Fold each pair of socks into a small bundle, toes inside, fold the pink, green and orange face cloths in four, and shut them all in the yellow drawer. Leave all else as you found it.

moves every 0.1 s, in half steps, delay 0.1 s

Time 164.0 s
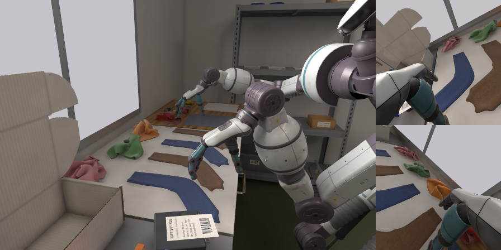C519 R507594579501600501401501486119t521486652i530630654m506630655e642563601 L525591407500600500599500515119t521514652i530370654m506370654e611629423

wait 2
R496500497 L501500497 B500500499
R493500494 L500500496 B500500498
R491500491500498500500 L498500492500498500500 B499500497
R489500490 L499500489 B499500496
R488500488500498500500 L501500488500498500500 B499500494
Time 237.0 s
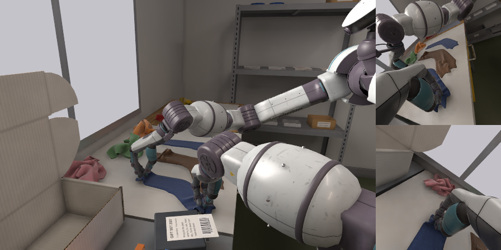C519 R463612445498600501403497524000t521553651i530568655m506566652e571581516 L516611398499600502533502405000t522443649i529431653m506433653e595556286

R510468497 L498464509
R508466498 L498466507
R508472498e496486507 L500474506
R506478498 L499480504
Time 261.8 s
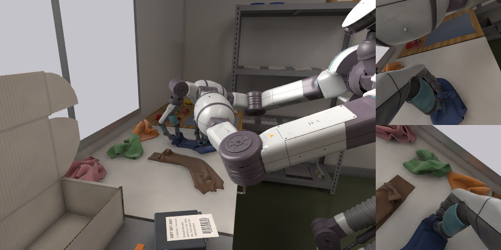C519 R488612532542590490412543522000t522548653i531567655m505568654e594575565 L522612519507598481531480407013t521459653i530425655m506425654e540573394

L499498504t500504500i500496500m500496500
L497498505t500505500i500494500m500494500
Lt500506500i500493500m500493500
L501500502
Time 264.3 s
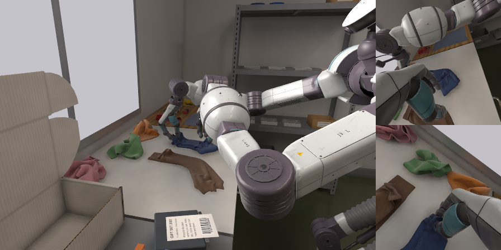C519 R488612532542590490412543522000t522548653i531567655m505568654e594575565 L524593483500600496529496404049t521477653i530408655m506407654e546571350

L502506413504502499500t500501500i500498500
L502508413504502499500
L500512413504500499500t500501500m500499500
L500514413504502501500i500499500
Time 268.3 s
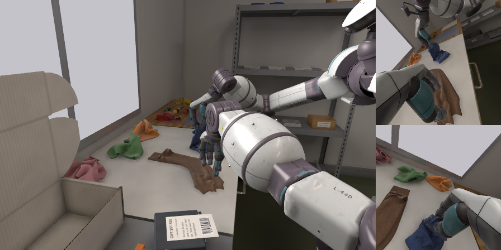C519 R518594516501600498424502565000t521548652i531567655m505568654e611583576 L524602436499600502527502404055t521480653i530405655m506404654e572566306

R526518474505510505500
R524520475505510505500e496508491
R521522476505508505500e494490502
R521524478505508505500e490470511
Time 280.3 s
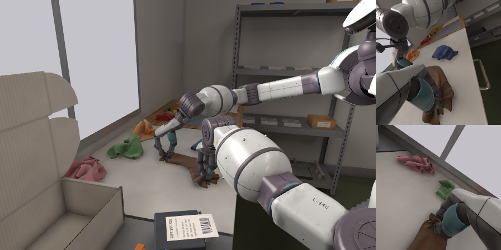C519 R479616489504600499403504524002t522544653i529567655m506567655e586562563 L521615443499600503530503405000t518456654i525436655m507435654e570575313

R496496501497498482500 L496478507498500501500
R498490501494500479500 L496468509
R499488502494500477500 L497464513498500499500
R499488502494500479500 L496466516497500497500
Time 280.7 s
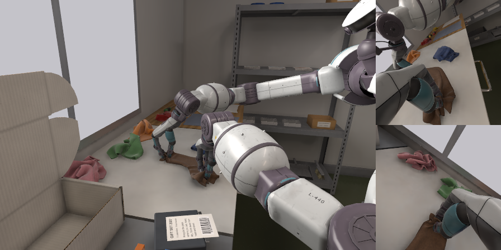C519 R479615489516599496404517524002t522545654i529566655m506567655e582560560 L520610445499600502530502405000t518455654i525436655m507435654e567572315

R498492499496500478500 L495470520496500499500
R496496501496500478500e480484478 L493474522494500500500
R496494501497500480500 L493476527493500498500
R496494501495500481500 L490476534493500498500
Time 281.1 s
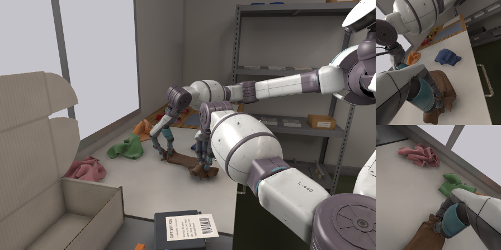C519 R479613489531595493408532523002t522545654i529566655m506567655e579557556 L519604448500600498530498405000t518456654i525436655m507435654e562571321

R500498500495500483500 L491480536493500498500
R498498501496500486500 L489484538493500498500
R500498500499500490500 L489490536493500498500
L491496536494500500500
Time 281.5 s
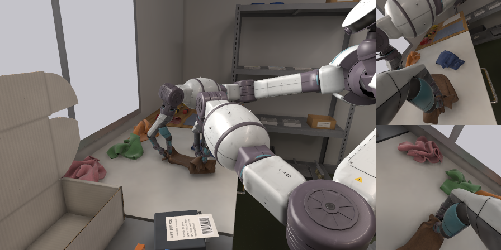C519 R479612489541590490412543522001t522545654i529566655m506567655e576556552 L517600456503600493530493405000t518456654i525436655m507435654e555571330

R500500500 L488500534494500500500
L489504536496500499500
L489510536496500499500
L489514538496500499500
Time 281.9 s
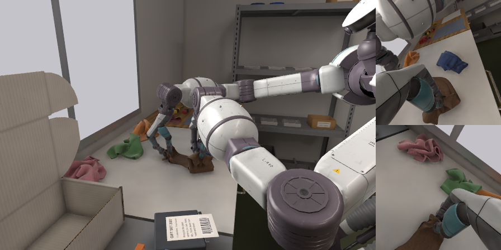C519 R479612489542590490413543522001t522545654i529566655m506567655e576556552 L515601463504599489530489405000t518456654i525436655m507435654e551571339

L489514536494500500500
L490516532494500500500e481496538
L491520529494500500500
L493522527496500499500
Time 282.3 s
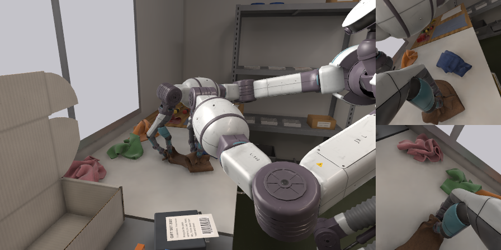C519 R479612489542590490413543522001t522545654i529566655m506567655e576556552 L513604469504599485530485406000t518456654i525436655m507435654e547571347

L494526524496500499500
L495530520496500499500
L496528518496500499500
L499520513
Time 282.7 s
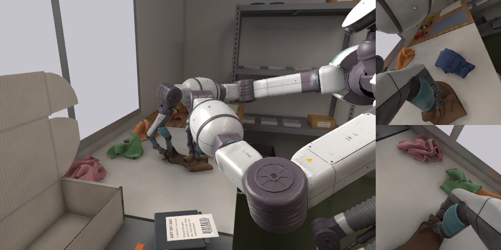C519 R479612489542590490413543522001t522545654i529566655m506567655e576556552 L512609473506598482529481406000t518456654i525436655m507435654e546573352

hold
L500504500
L500500500500500500500
hold
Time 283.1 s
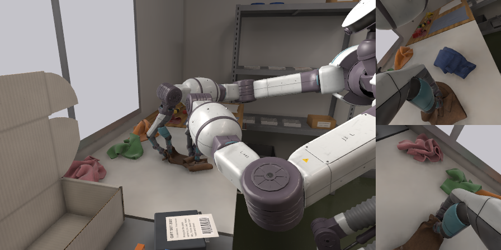C519 R479612489542590490412543522001t522545654i529566655m506567655e576556552 L512611474506598481530481406000t518456654i525436655m507435654e546573353

hold
hold
L502502506
L503506512
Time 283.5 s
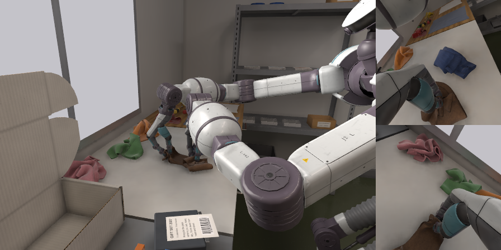C519 R479612489542590490413543522001t522545654i529566655m506567655e576556552 L512611475506598481530481406000t518456654i525436655m507435654e546573354

L505508517
L505508517i503519492m500508496
L501506512t505476492i503514494m500505497
L500502506t504487497i504505498m499500499
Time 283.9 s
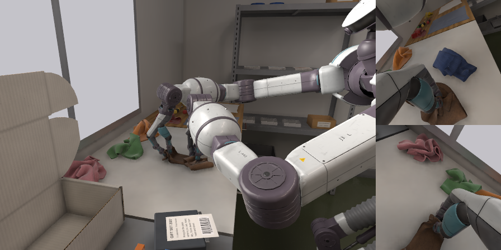C519 R479612489542590490413543522001t522545654i529566655m506567655e576556552 L513613478506598481529480406000t518456654i525435655m506435654e545574356

L499500504t503499499i504494500m499494500
L500498506t502497500i503497500m500497500
L498498507t502501500i502494499m500495500
L497498505t502500500i501497499m500497500
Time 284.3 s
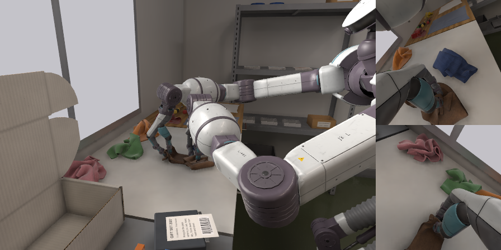C519 R479612489542590490413543522001t522545654i529566655m506567655e576556552 L513612479506598481529480406004t521454654i530430655m506430655e545574357

L497498505t501504499i500494499m500495500
L499498504t501502499i500499500m500499500
L499498504t500506500i499497501m500497500
L499498504t500507500i499495501m500495500
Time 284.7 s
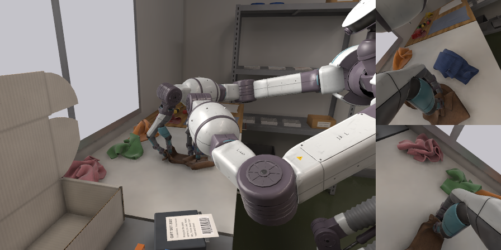C519 R479612489542590490413543522001t522545654i529566655m506567655e576556552 L512612480506598481529480406012t522458653i530426654m506426654e545574358

L499498502t499509500i500492500m500491500
Li500493500
hold
hold
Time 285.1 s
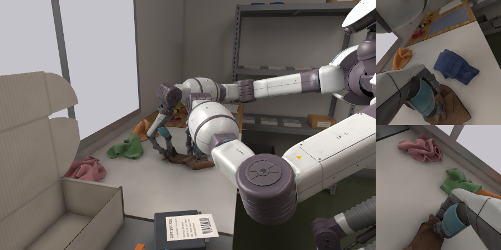C519 R479612489542590490413543522001t522545654i529566655m506567655e576556552 L512612480506598481530481406029t521467653i530417655m506417654e545574359

hold
L500490500t500501500i500499500m500499500
L500478500t500502500i500498500m500498500
L500466500
R500500500 L501462498t500502501
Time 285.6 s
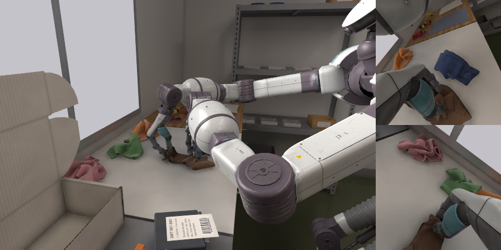C519 R479612489542590490413543522001t522545654i529566655m506567655e576556552 L512609480506598481530481406031t521468653i530416655m506416654e544573359

L501458498i500499500m500499500
L501460496t500502500i500498500m500498500e491476498
L503464495
L502470491m500499500
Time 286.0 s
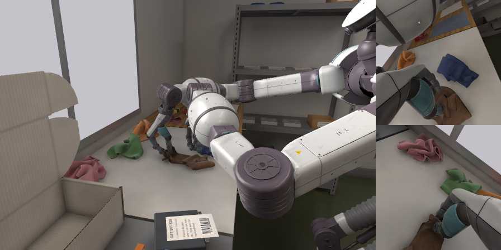C519 R479612489542590490413543522001t522545654i529566655m506567655e576556552 L512601480506598481530481406035t521470653i530414655m506414655e542568358

L505474480502500499500t501502500i500498500m500498500
L505474464504500501500
L508478438507498502500t500503500i500497500m500497500
L511480416511498503500t500502500i500499500m500499500
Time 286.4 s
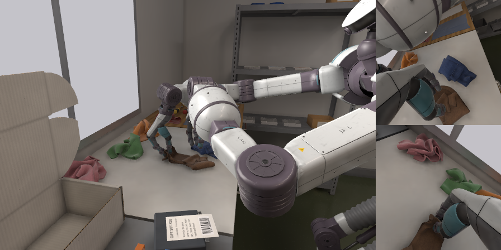C519 R479612489542590490413543522001t522545654i529566655m506567655e576556552 L513595473505599484530483406040t521472653i530411655m506411655e544567351

L515482399513498503500t500504500i500497500m500497500
L515484393513498503500t500501500i500499500m500499500e557494380
L516490396513498503500t500504500i500496500m500496500e562488382
L516496405511498503500t500501500i500499500m500499500
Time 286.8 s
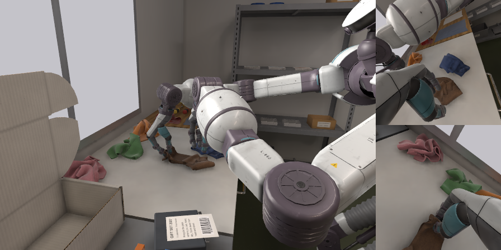C519 R479612489542590490412543522001t522545654i529566655m506567655e576556552 L516592453502600493532493405045t521475653i530409655m506409655e555566328

L518500411511498501500t500503500i500497500m500497500
L519500414509496502500t500501500i500499500m500499500
L519500414509494502500t500503500i500498500m500498500
L521502416509494502500t500501500
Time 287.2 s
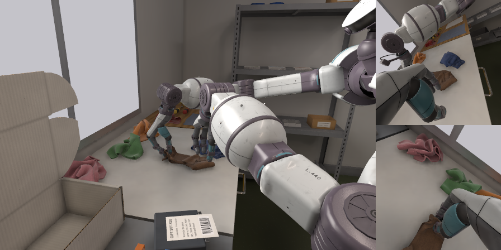C519 R479612489542590490412543522001t522545654i529566655m506567655e576556552 L519592438499600499534500406050t521477653i530407655m506407655e569564309

L523504415509494502500t500502500i500498500m500498500
L526504417509494502500i500499500
L526504417507494502500t500502500i500499500
L526506419507492502500i500499500m500499500
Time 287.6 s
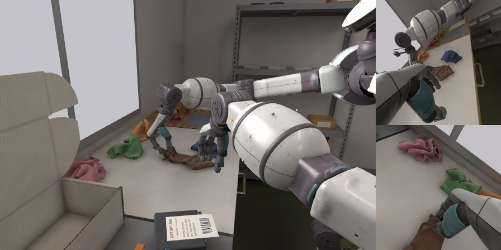C519 R479612489542590490412543522001t522545654i529566655m506567655e576556552 L524592421497600506538506408053t521479653i530405655m506405655e586556292

L522506434506494500500
L517506454504496501500
L508502477502498499500
hold
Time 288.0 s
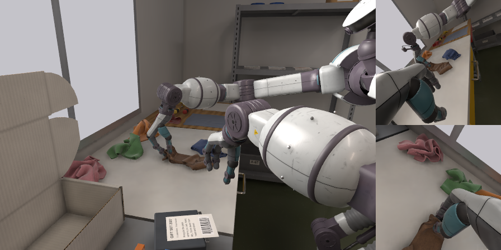C519 R479612489542590490412543522001t522545654i529566655m506567655e576556552 L528593409495599509541510409055t521480653i530404655m505404655e597548283

hold
hold
hold
R504492499
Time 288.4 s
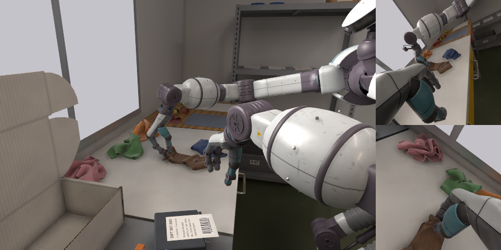C519 R479612489542590490413543522001t522545654i529566655m506567655e576556552 L528593409496600509541510409055t521480653i530404655m505404655e597548283

R508482498501502502500
R512472497501502504500
R515466496502504506500
R519466495502504506500 L500500500
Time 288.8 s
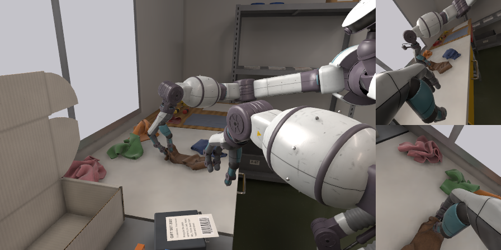C519 R481609489540591490412541523001t522545654i529566655m506567655e577555554 L528593409496600509541510409055t521480653i530404655m505404655e597548283

R521466494502506506500e509486520
R523470492502506506500e512486522
R525472493502508508500
R529474490503508510500
